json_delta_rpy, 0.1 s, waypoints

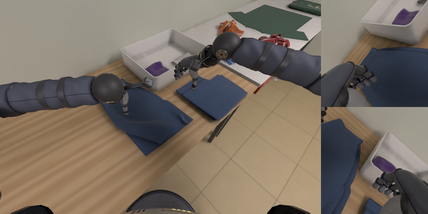R 568 -104 983, 0 0 -100, 76 65 0, 72, tips 15 3 124, 21 90 126, 4 90 125, -12 91 122, -27 91 109. L 475 141 951, 1 0 -100, -96 -29 -1, 67, tips 15 -6 124, 21 -88 125, 4 -88 125, -12 -89 121, -27 -90 109. Base. Head 0 53. Camera 125 0 1391, 61 0 -80, 0 -100 0

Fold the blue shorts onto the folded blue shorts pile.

{"right": {"position": {"x": 8.9, "y": 23.0, "z": -8.6}, "rotation": {"roll": 0.0, "pitch": -0.4, "yaw": 0.7}, "thumb": {"thumb_x": 0.1, "thumb_y": -0.6, "thumb_z": 0.0}, "index": {"index_x": 0.0, "index_y": -0.2, "index_z": 0.0}, "middle": {"middle_x": 0.0, "middle_y": -0.3, "middle_z": 0.0}, "ring": {"ring_x": -0.1, "ring_y": 0.8, "ring_z": 0.0}, "little": {"little_x": -0.4, "little_y": 2.1, "little_z": -0.1}}, "left": {"position": {"x": -0.4, "y": 11.2, "z": -4.5}, "rotation": {"roll": 0.1, "pitch": 0.2, "yaw": -1.6}, "grip": 0.72, "thumb": {"thumb_x": 0.0, "thumb_y": 1.5, "thumb_z": 0.0}, "index": {"index_x": 0.0, "index_y": -0.5, "index_z": 0.0}, "middle": {"middle_x": 0.0, "middle_y": -0.5, "middle_z": 0.0}, "ring": {"ring_x": 0.1, "ring_y": 0.0, "ring_z": 0.0}, "little": {"little_x": 0.2, "little_y": 0.1, "little_z": 0.5}}, "base": {"forward": -0.1, "left": 0.0, "turn_left": 0.1}, "head": {"pan": 0.0, "tilt": 0.1}}
